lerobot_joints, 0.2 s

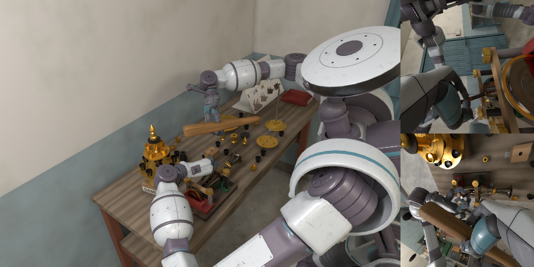R joints 111 60 -88 105 146 -86 91, 543 -133 347, -65 76 9, -4 8 -100, 32, tips 21 32 153, 30 85 155, 6 84 154. L joints 66 35 -51 105 125 -63 -133, 583 -88 172, 24 -88 -40, 90 36 -25, 0, tips 25 -44 133, 28 -67 135, 9 -56 79. Torso joints 461. Base. Camera 113 775 983, 41 -72 -56, -89 -45 -7
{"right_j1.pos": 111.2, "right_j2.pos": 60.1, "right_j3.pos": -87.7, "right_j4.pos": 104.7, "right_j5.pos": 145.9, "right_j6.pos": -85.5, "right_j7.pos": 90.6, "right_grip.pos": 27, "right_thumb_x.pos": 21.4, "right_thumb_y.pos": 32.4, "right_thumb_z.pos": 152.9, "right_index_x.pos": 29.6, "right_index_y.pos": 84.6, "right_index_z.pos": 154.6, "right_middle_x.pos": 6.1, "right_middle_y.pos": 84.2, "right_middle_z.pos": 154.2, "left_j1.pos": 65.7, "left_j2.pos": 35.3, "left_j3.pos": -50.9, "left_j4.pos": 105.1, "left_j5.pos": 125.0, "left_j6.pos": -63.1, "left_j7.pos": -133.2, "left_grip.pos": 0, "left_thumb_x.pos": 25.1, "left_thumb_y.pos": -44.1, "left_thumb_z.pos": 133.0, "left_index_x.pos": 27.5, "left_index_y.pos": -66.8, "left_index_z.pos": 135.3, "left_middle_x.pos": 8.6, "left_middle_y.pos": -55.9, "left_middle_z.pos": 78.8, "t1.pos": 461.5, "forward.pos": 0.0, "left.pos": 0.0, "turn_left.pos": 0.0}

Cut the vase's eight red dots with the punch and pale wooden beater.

{"right_j1.pos": 111.4, "right_j2.pos": 60.3, "right_j3.pos": -87.6, "right_j4.pos": 104.9, "right_j5.pos": 146.1, "right_j6.pos": -85.7, "right_j7.pos": 90.7, "right_grip.pos": 14, "right_thumb_x.pos": 24.2, "right_thumb_y.pos": 56.8, "right_thumb_z.pos": 145.9, "right_index_x.pos": 29.2, "right_index_y.pos": 67.6, "right_index_z.pos": 149.6, "right_middle_x.pos": 6.5, "right_middle_y.pos": 75.3, "right_middle_z.pos": 151.2, "left_j1.pos": 65.8, "left_j2.pos": 35.4, "left_j3.pos": -50.7, "left_j4.pos": 105.2, "left_j5.pos": 125.1, "left_j6.pos": -63.2, "left_j7.pos": -133.0, "left_grip.pos": 0, "left_thumb_x.pos": 26.3, "left_thumb_y.pos": -57.1, "left_thumb_z.pos": 127.0, "left_index_x.pos": 31.5, "left_index_y.pos": -50.9, "left_index_z.pos": 124.3, "left_middle_x.pos": 8.7, "left_middle_y.pos": -55.4, "left_middle_z.pos": 79.0, "t1.pos": 461.6, "forward.pos": 0.0, "left.pos": 0.0, "turn_left.pos": 0.0}
